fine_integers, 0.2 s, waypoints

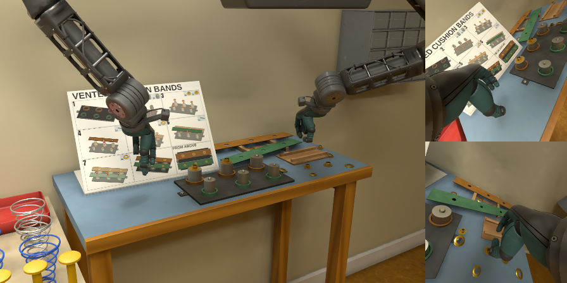R 193 -182 95, 4 0 -100, 99 -13 4, 9, tips 17 30 106, 18 64 108, 7 43 74, -10 40 66. L 112 332 110, -1 -1 -100, -94 34 0, 51, tips 15 -14 125, 24 -80 125, 7 -80 125, -10 -40 66. Base. Camera -888 511 500, 89 -32 -31, -34 -94 0
19258,-18233,9451,23438,20505,528,898,1709,2968,10613,1767,6427,10774,664,4305,7381,-999,4015,6607,11171,33169,10991,17989,-25616,100,5118,1473,-1372,12453,2358,-7986,12546,661,-7993,12519,-990,-4014,6601,0,0,0

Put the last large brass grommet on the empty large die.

18814,-23583,9066,23274,20705,508,878,1712,2971,10607,1762,6435,10732,663,4310,7397,-998,4015,6617,11161,33195,10988,17997,-25620,84,5097,1478,-1320,12454,2360,-7968,12545,665,-8006,12520,-987,-4013,6540,-1,5,-3
